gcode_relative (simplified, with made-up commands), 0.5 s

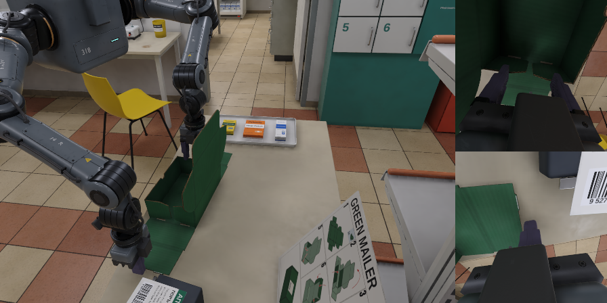R 531 -465 32, -2 0 -100, 21 -98 -1, 0. L 470 -55 89, 1 -6 -100, -99 -15 0, 75. Base. Camera 963 -779 722, -38 72 -58, 90 44 -3

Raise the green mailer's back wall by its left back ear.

T1 G91 G1 X0.6 Y-0.6 Z-2.8 A-0.5 B0.0 C-0.1 S0.0
T2 G91 G1 X0.0 Y0.0 Z0.0 A0.0 B0.0 C0.0 S76.0
